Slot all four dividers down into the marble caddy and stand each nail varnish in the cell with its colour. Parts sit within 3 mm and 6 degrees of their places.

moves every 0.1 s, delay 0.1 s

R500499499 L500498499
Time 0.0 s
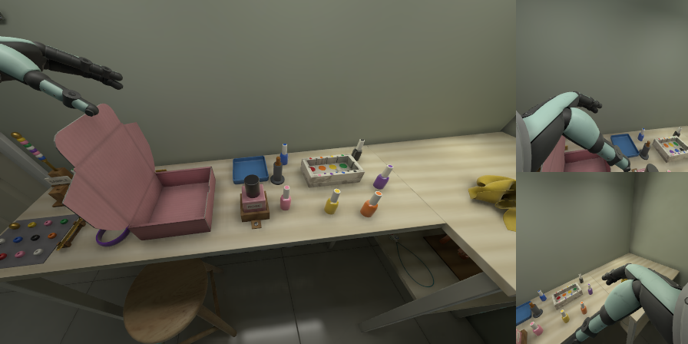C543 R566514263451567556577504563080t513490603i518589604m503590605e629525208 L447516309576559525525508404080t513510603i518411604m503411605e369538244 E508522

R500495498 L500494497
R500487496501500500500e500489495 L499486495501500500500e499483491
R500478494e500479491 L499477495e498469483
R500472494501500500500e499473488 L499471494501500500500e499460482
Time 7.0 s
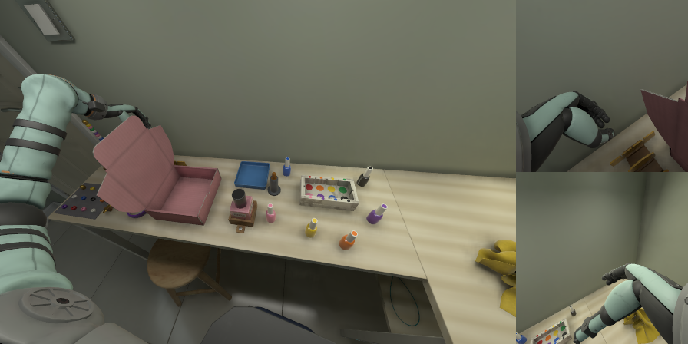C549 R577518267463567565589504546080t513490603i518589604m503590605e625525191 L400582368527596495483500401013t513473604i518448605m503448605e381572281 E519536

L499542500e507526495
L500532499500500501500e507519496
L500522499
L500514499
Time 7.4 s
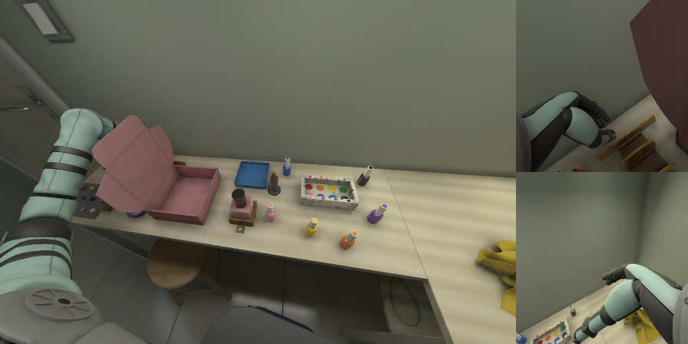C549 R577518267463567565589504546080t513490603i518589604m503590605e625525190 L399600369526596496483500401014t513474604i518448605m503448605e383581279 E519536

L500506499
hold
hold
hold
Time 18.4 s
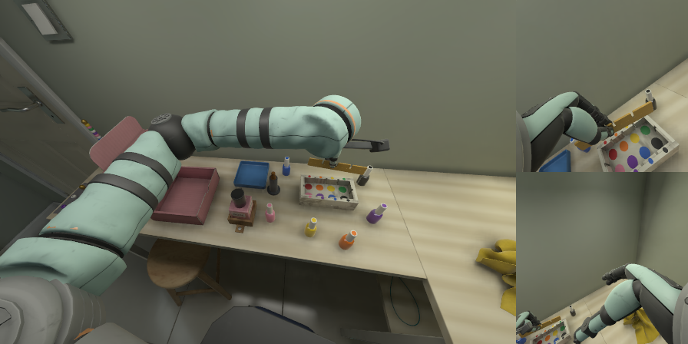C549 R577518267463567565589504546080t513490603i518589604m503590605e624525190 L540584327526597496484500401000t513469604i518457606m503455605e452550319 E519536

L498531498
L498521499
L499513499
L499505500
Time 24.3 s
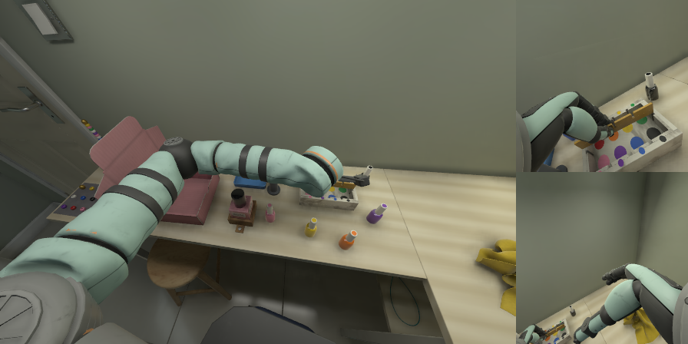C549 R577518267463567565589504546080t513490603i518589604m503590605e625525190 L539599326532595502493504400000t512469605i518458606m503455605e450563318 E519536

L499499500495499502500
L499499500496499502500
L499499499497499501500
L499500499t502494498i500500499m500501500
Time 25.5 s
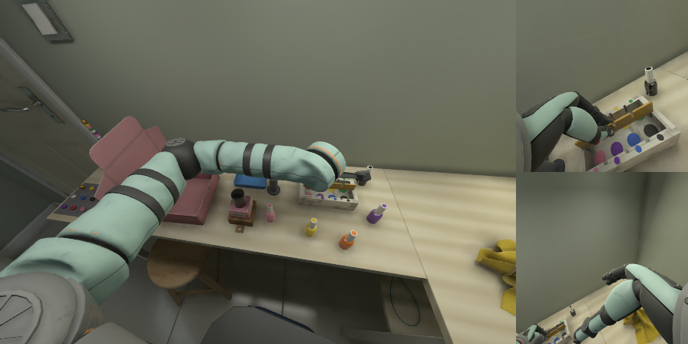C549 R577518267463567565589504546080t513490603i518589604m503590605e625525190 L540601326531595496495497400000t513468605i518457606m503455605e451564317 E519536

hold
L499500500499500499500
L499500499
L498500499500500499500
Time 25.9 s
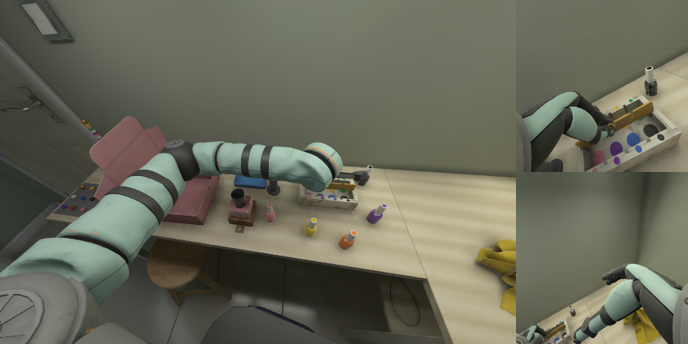C549 R577518267463567565589504546080t513490603i518589604m503590605e625525190 L540602326532595495495496400000t513468605i518457606m503455605e450565317 E519536

L498500499
hold
hold
hold
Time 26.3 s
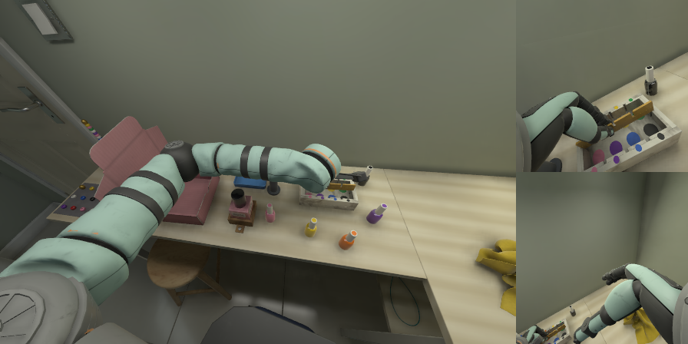C549 R577518267463567565589504546080t513490603i518589604m503590605e625525190 L539602326533594495495497400000t513468605i518457606m503455605e450565317 E519536

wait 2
L498498499501499501500
L498497499501499502500
L499496499501500502500
L499496500501500502500
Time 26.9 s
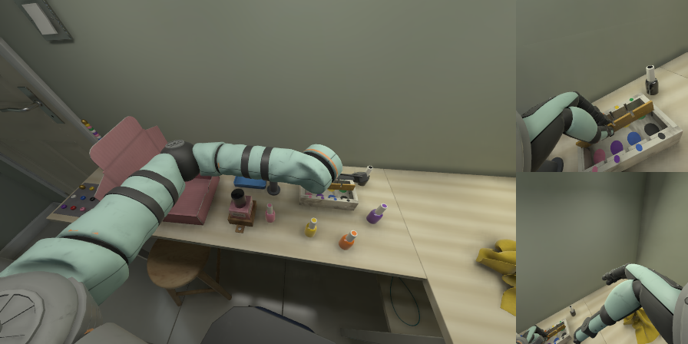C549 R577518267463567565589504546080t513490603i518589604m503590605e625525190 L539602326531595496495498400000t513468605i518457606m503455606e451564317 E519536

L499498500500500502500
L499499501
L499499500
L499500499501500501500
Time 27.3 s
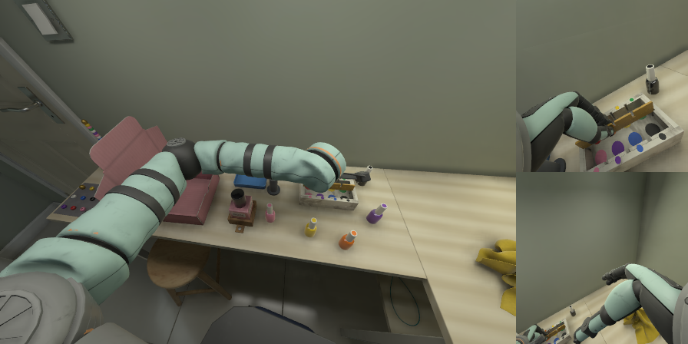C549 R577518267463567565589504546080t513490603i518589604m503590605e624525190 L539602326529596496495498400000t513468605i518457606m503455606e452564317 E519536

hold
L499500499
hold
Lm500502498
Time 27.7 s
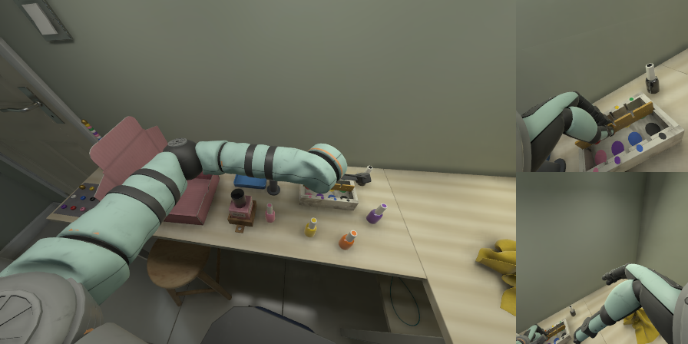C549 R577518267463567565589504546080t513490603i518589604m503590605e624525190 L539603326528596497495498400000t513468605i518457606m503455605e452564317 E519536

hold
hold
hold
hold
hold
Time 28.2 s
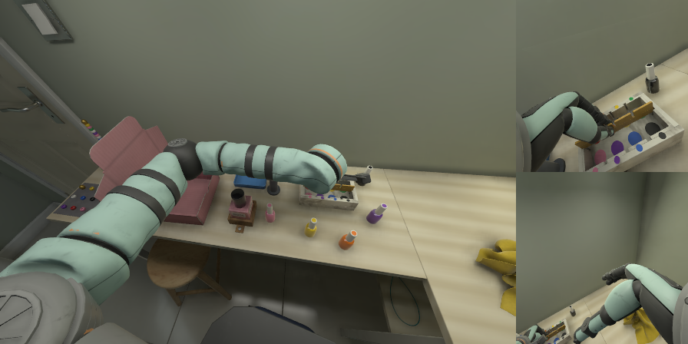C549 R577518267463567565589504546080t513490603i518589604m503590605e624525190 L539603326528596497495498400000t513469605i518457606m503455605e452564317 E519536

L499504499
L499509499
L498509499501500499500t500494498m501502500
L498508499
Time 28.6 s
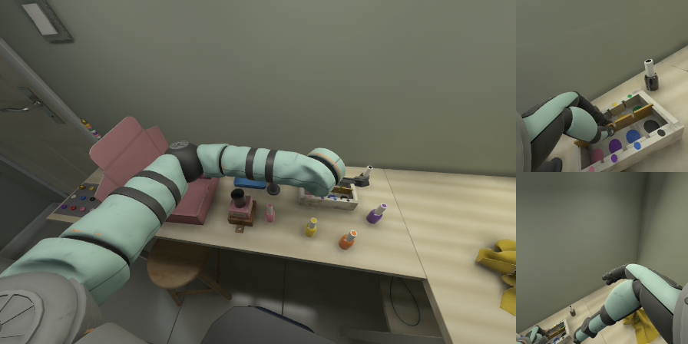C549 R577518267463567565588504546080t513490603i518589604m503590605e624525190 L539606326528596498495499400000t513469605i518457606m503455605e452566317 E519536

hold
L499500499
hold
hold
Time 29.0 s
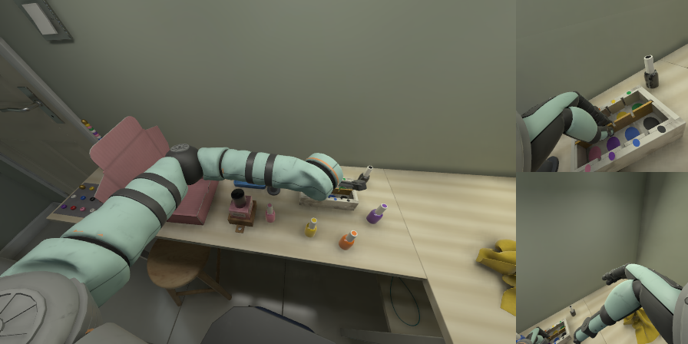C549 R577518267463567565589504546080t513490603i518589604m503590605e625525190 L539607326528596498495499400000t513468605i518457606m504455605e452567316 E519536

Lt500495498i500499500
Lt500498500i500501500m500501500
Lt500501500i500499500m500499500
Lt500501500m500498500
Lt500502500i500497501m500498500
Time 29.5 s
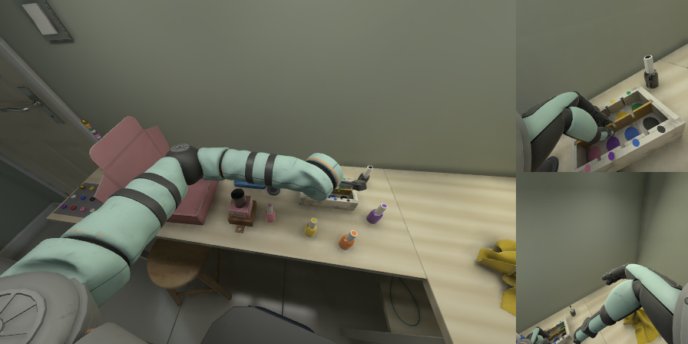C549 R577518267463567565589504546080t513490603i518589604m503590605e625525190 L539607326528596498495499400001t512470605i518457606m504454605e452567316 E519536

Lt500502500i500496501m500497500
Lt500505500i500495500m500494500
Li500490500
Lt500502500
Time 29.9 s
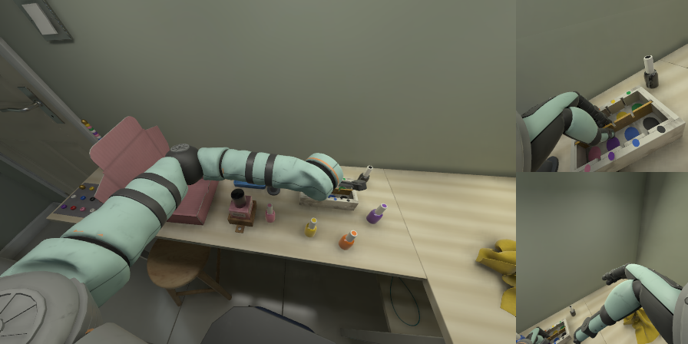C549 R577518267463567565589504546080t513490603i518589604m503590605e625525190 L539607326528596498495499400008t512473605i518455606m504450605e452567316 E519536

Li500494499
hold
Lm500498500
hold
hold
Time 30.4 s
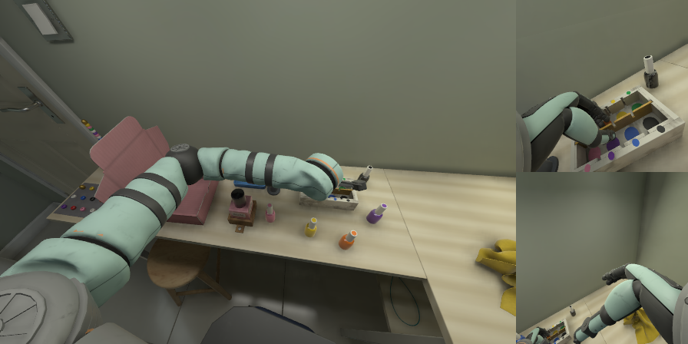C549 R577518267463567565589504546080t513490603i518589604m503590605e625525190 L539607326528596498495499400014t512474605i518447606m504448605e452567316 E519536

L499499500m499498501e500490502
Lm499497501e501473506
Le503462506
Le506459504
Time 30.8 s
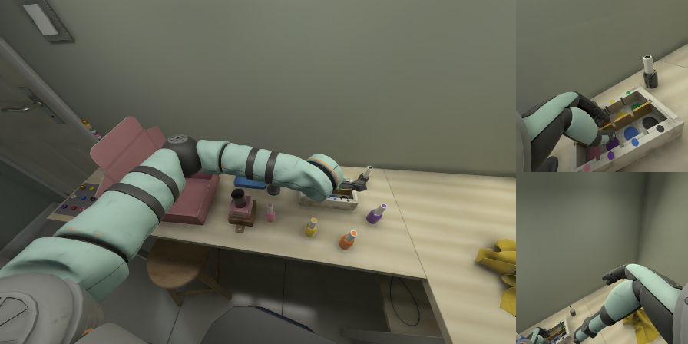C549 R577518267463567565589504546080t513490603i518589604m503590605e625525191 L540608326528596498495500400014t512474605i518447606m503448605e453557318 E519536

Le507459502
Lm500497501e507466500
hold
hold
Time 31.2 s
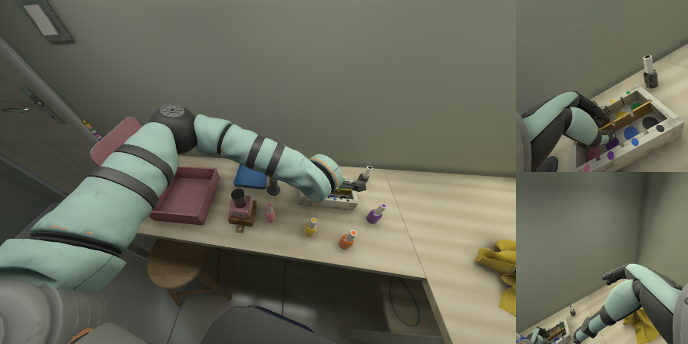C549 R577518267463567565589504546080t513490603i518589604m503590605e624525191 L539608326529596498495500400014t512474605i518447606m503448605e456544319 E519536

Lm500496501
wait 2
L498489501e499491500
L498478501
L496472500499501500500
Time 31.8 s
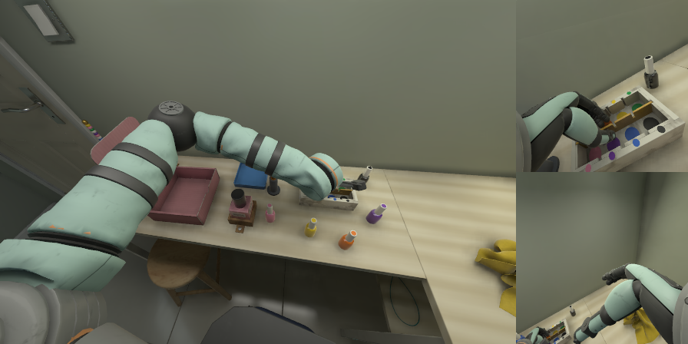C549 R577518267463567565589504546080t513490603i518589604m503590605e625525190 L539605326528596498495499400015t512474605i518447606m503445606e455540318 E519536

L490469500m500502500
L476470502
L462473504500501500500
L454475506500501501500
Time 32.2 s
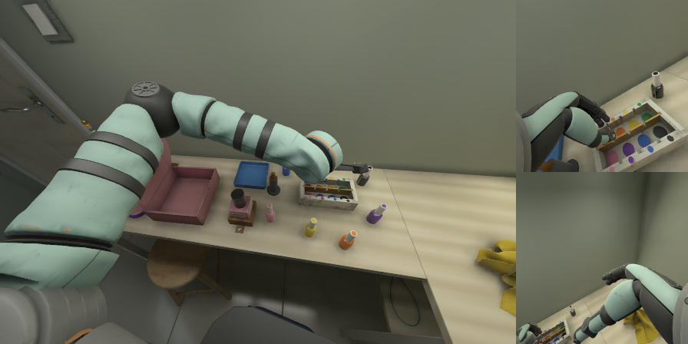C549 R577518267463567565588504546080t513490603i518589604m503590605e624525190 L534594327528596497495499400015t512474605i518447606m503446606e448534318 E519536

L451475507500501501500
L450475506500501501500
L450475506500501501500
L450475506500501501500
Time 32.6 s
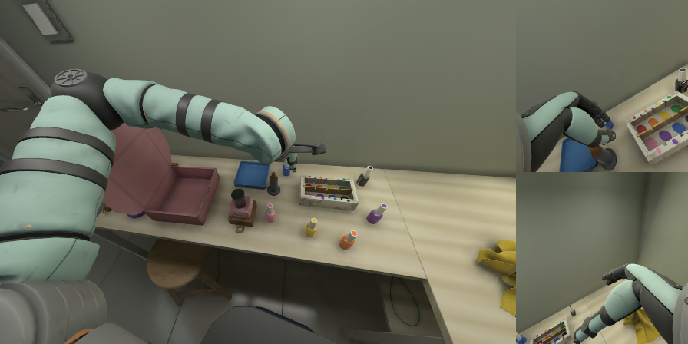C549 R577518267463567565588504546080t513490603i518589604m503590605e625525190 L511582330528596497493499400015t512474605i518447606m503447606e420526313 E519536

L450476506500501502500
L450476506500501502500
L450476506500501501500
L450475506500501501500
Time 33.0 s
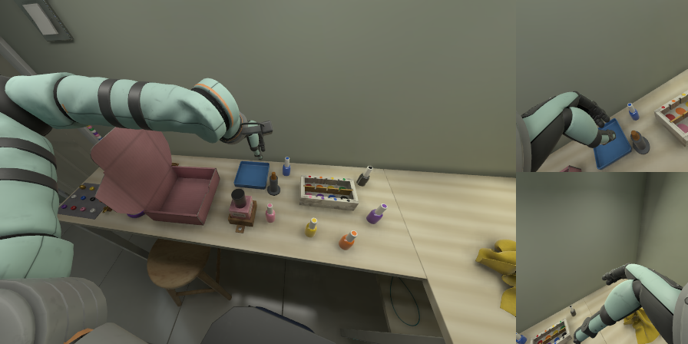C549 R577518267463567565588504546080t513490603i518589604m503590605e625525190 L489571333526596497491500400015t512474605i518447606m503447606e399523300 E519536

L451475506500501501500
L451475506500501501500
L451476506500501501500
L451475506500501502500
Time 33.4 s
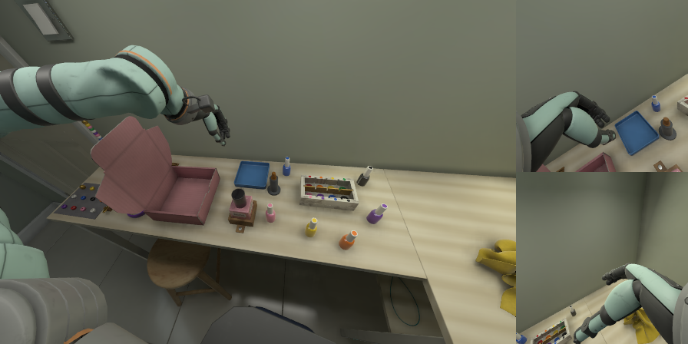C549 R577518267463567565588504546080t513490603i518589604m503590605e625525191 L468561335526597497489500401015t512474605i518447606m503447606e383522282 E519536

L451475506500501502500
L452475506500502501500
L452475506
L452476506500501501500
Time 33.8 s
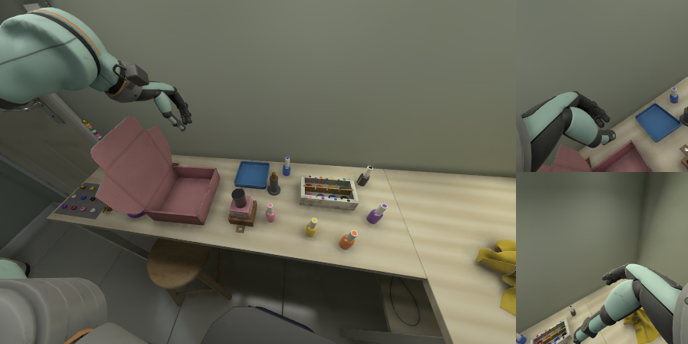C549 R577518267463567565588504546080t513490603i518589604m503590605e625525191 L446550338524597496487500401015t512474605i518447606m503447606e376523267 E519536

L452476505500501502500e493505484
L451478505e495505488
L450483506500501501500e496505489
L448491506501501502500
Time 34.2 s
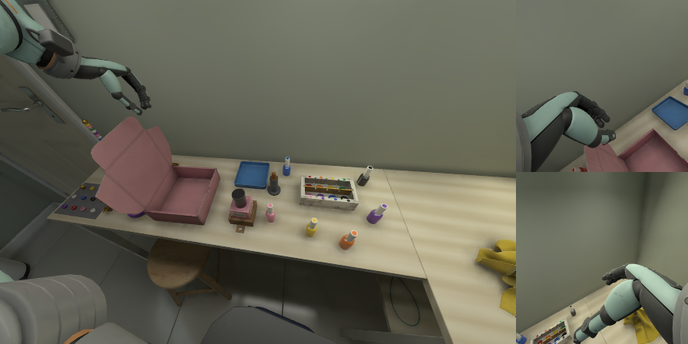C549 R577518267463567565588504546080t513490603i518589604m503590605e625525191 L424541341523597496486499401015t512474605i518447606m503447606e374525260 E519536

L449499506501501502500
L456510505500501501500
L466520503500501501500
L477534502
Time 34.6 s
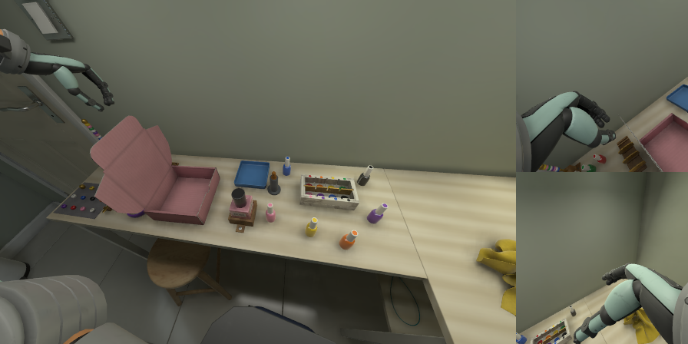C549 R577517267463567565588504546080t513490603i518589604m503590605e625525190 L404543344522597496483500401015t512474605i518447606m503447606e372526255 E519536

L486545501e496508490
L490550500e496509492
L491552500
L491552500
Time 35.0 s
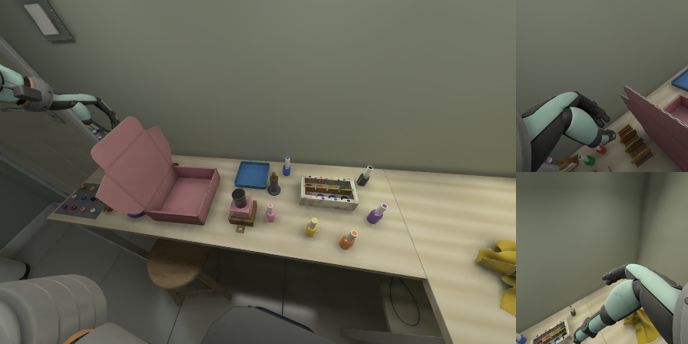C549 R577518267463567565588504546080t513490603i518589604m503590605e625525191 L397564345522598496483500401015t512474605i518447606m503447606e371530252 E519536

L493551499
L496550499
L498548499e501503509
L500540499e501504510
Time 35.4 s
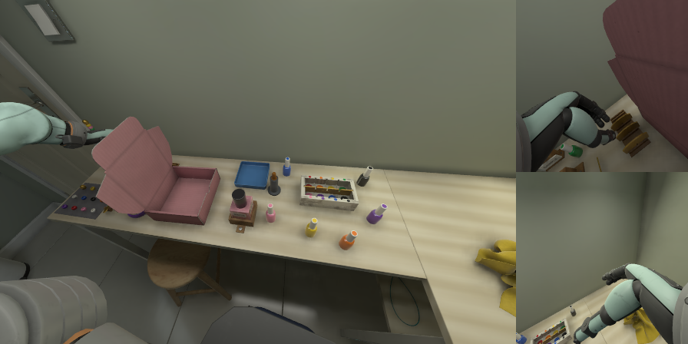C549 R577518267463567565589504546080t513490603i518589604m503590605e625525191 L394588345522598496483499401015t512474605i518447606m503447606e371530254 E519536

L500531499e501503510
L500521499
L500513498
L500505498
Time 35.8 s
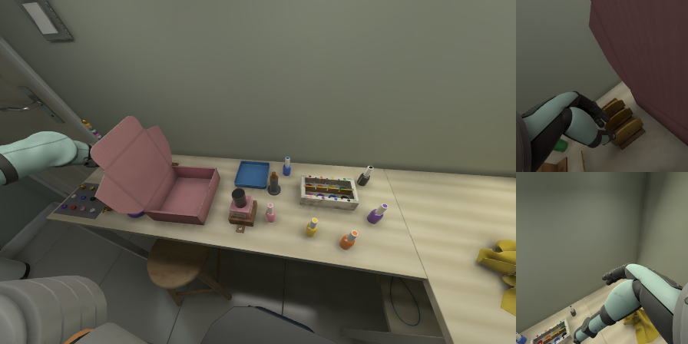C549 R577518267463567565589504546080t513490603i518589604m503590605e625525190 L394601345521598496483500401015t512474605i518447606m503447606e371531256 E519536

hold
hold
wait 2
L501498499
L502498499
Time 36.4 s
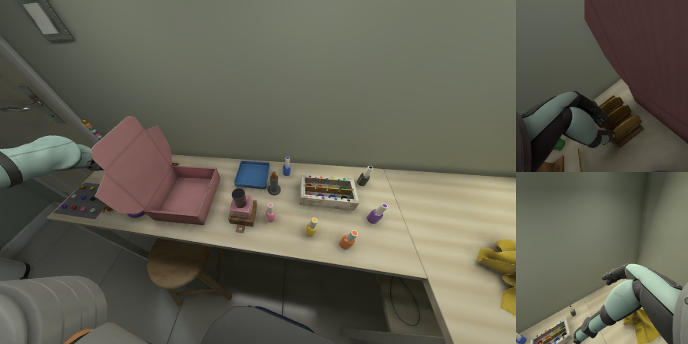C549 R577518267463567565589504546080t513490603i518589604m503590605e625525190 L394602345521598496483500401015t512474605i518447606m503447606e371531257 E519536

hold
hold
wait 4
L501504499501500501500
L502511499
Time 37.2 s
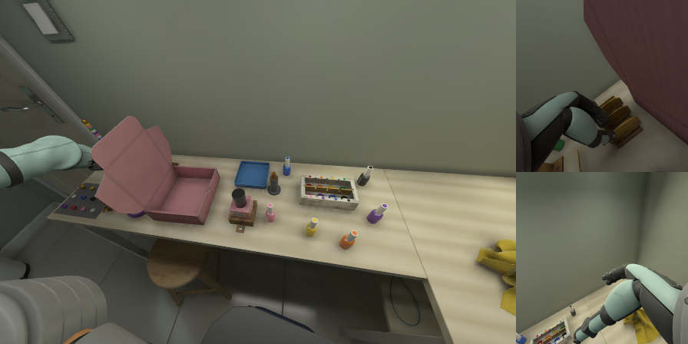C549 R577518267463567565589504546080t513490603i518589604m503590605e625525191 L395602345521598496483500401015t512474605i518447606m503447606e371531257 E519536

L501513499
L500512499
L500509499e503496509
L501506499
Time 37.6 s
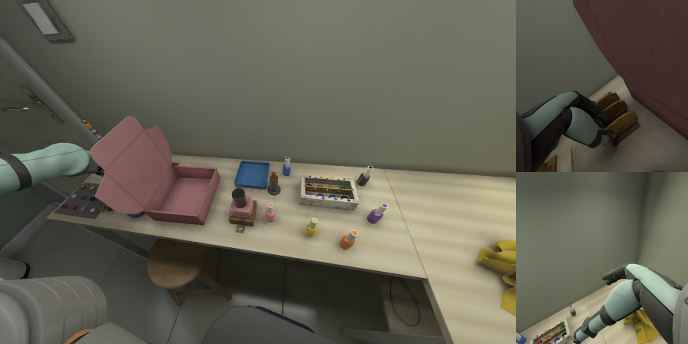C549 R577518267463567565589504546080t513490603i518589604m503590605e625525190 L395608345521598497483500401015t512474605i518447606m503447606e372530260 E519536

hold
L500499499
hold
Lm500500499
Lt500496500i500504500m500503500
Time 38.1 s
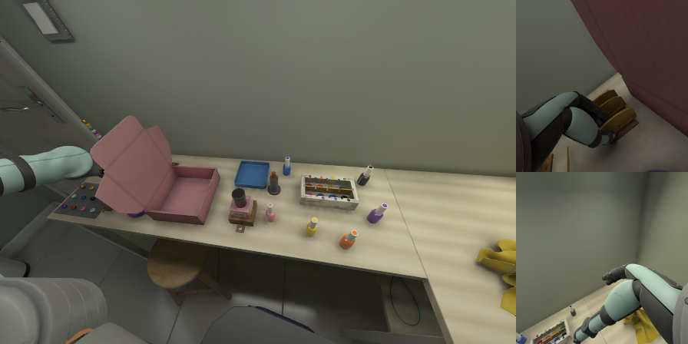C549 R577518267463567565589504546080t513490603i518589604m503590605e625525191 L395609345521598497483500401014t512474605i518447606m503448606e372530261 E519536

Lt500494500i500507500m500505500
Lt500494499
Lt500494500i500507500m500505500
L500497499t500495500i500506499m500505500
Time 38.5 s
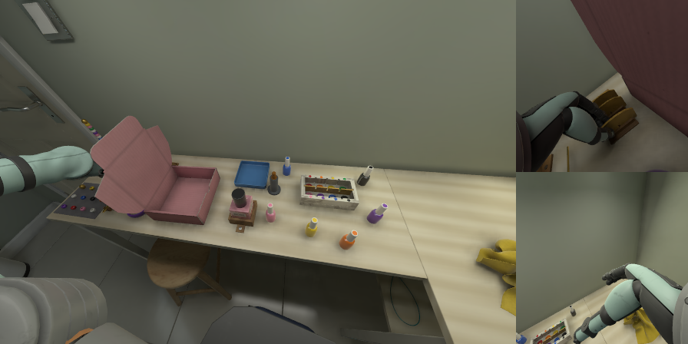C549 R577518267463567565589504546080t513490603i518589604m503590605e625525190 L395610345521598497483500401003t512469604i518453606m503452605e372530261 E519536

L500490499t500497500m500505500
L501481499t501496498m500501499
L501474499t501494497i499504498
L500469499t501492497i499505498m500502499
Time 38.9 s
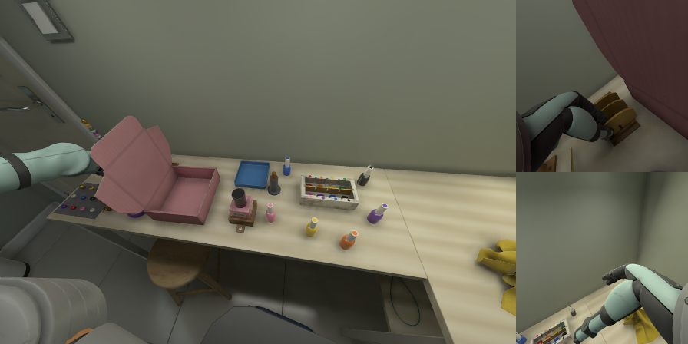C549 R577518267463567565589504546080t513490603i518589604m503590605e625525190 L395604345520598497483500401000t513468605i518456606m503455606e372529258 E519536

L500461499i500506498
L501453499
L501449499
L500448499
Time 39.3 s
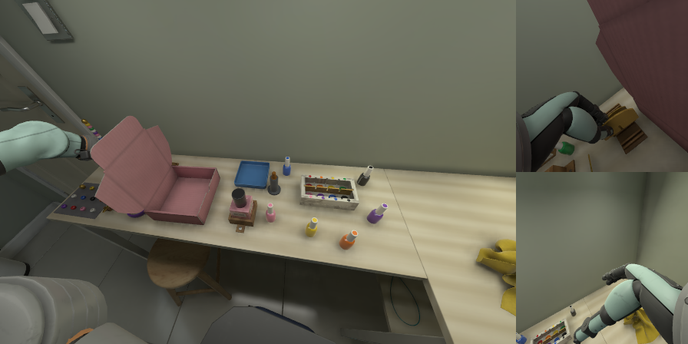C549 R577518267463567565589504546080t513490603i518589604m503590605e625525190 L395587345520598497483500401000t512468604i518457606m503455606e371527252 E519536

L500448499500501500500e499500496
L501448498e500500499
L501448498e501497503
L501449499e502497507
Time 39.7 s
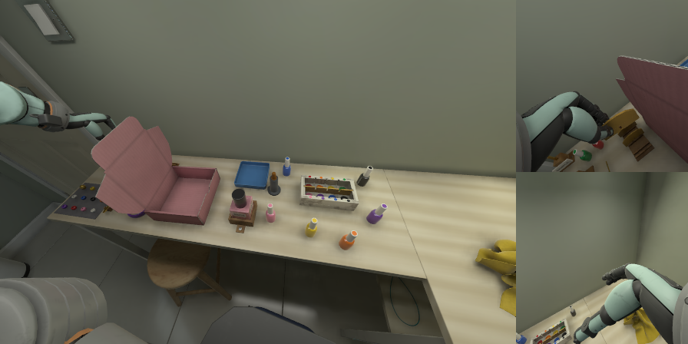C549 R577518267463567565589504546080t513490603i518589604m503590605e625525191 L395564344520598497483500401000t512468604i519457606m503455606e372527251 E519536

L501448499e502496510
L502450497
L506451495500502500500
L509457492500503500500
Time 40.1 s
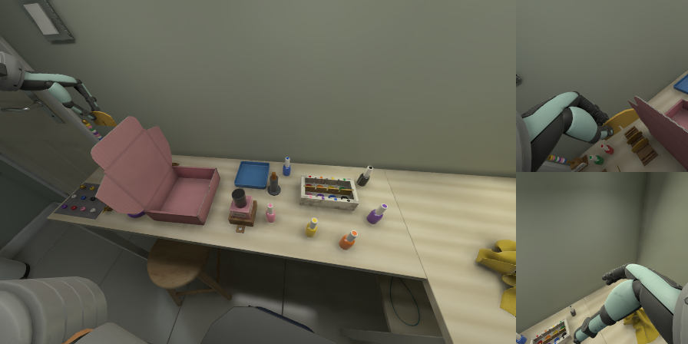C549 R577518267463567565589504546080t513490603i518589604m503590605e625525191 L396542344520598497482500402000t512468604i519457606m503455606e373525256 E519536

L509469491500503500500
L508481492500502500500
L505490495m501503498
L501496498
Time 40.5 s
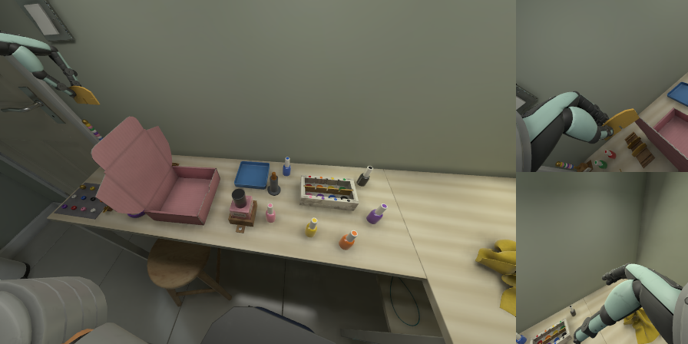C549 R577518267463567565589504546080t513490603i518589604m503590605e625525191 L399531341520598496479500402000t512468604i519457606m503455606e373524258 E519536

hold
hold
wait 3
L500499498
hold
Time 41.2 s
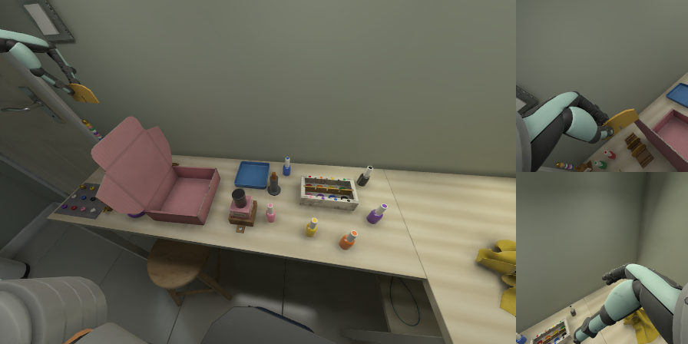C549 R577518267463567565589504546080t513490603i518589604m503590605e625525191 L399530341520598496479500402000t513468604i519457606m504455605e373524258 E519536

hold
hold
L509495492500503500500
L520493484500506500500
